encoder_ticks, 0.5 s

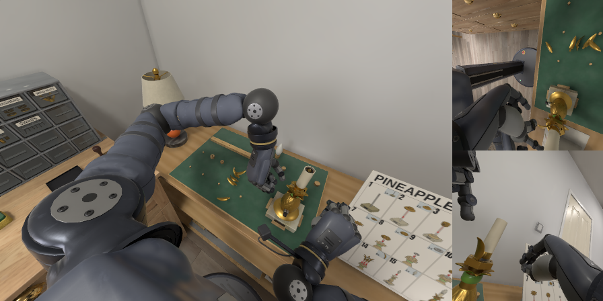R joints 47 22 -99 128 -60 -115 92, 440 -46 204, 89 -2 -45, 43 -25 87, 0, tips 15 43 124, 24 50 125, 6 51 125, -10 42 61, -22 40 55. L joints 73 49 -61 126 103 -92 -140, 394 100 237, 37 -63 -68, 73 -26 64, 11, tips 15 -28 125, 15 -65 125, 7 -44 74, -10 -40 66, -22 -40 59. Torso joints 659. Base. Camera 113 52 612, 55 44 -71, 63 -78 0
2577,2299,922,3504,1364,739,3090,0,15,43,124,24,50,125,6,51,125,-10,42,61,-22,40,55,2876,2601,1351,3487,3220,1005,458,11,15,-28,125,15,-65,125,7,-44,74,-10,-40,66,-22,-40,59,659,0,0,2048

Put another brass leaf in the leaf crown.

2572,2302,939,3515,1371,746,3077,1,15,45,122,23,48,124,6,49,124,-10,42,60,-22,40,55,2882,2617,1363,3497,3239,999,457,10,15,-30,124,15,-66,125,7,-44,74,-10,-40,66,-21,-40,59,658,0,0,2048
